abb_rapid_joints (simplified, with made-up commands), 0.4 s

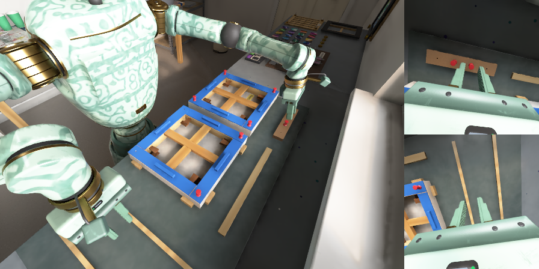R joints 121 66 -106 105 120 -97 68, 526 -361 159, 21 -1 -98, 1 -100 2, 27. L joints 92 26 -72 50 98 -97 51, 712 273 89, 26 0 -97, -1 -100 0, 29. Torso joints 255. Base. Camera 720 -350 562, -36 54 -76, 82 57 1
T_ROB_R: MoveAbsJ [121.1,65.8,-105.8,105.4,119.5,-97.2,68.2], v10, fine, tool0;
T_ROB_R: g_MoveTo 26.7;
T_ROB_L: MoveAbsJ [91.8,26.0,-71.8,50.0,98.1,-97.2,51.3], v10, fine, tool0;
T_ROB_L: g_MoveTo 29.4;
Set_torso [255.1];
Set_base [0.0,0.0,0.0];

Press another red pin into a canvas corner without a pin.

T_ROB_R: MoveAbsJ [121.1,65.8,-105.8,105.3,119.5,-97.2,68.1], v10, fine, tool0;
T_ROB_L: MoveAbsJ [89.9,25.9,-72.0,50.1,96.0,-94.6,50.4], v50, fine, tool0;
Set_base [0.0,0.1,0.0];
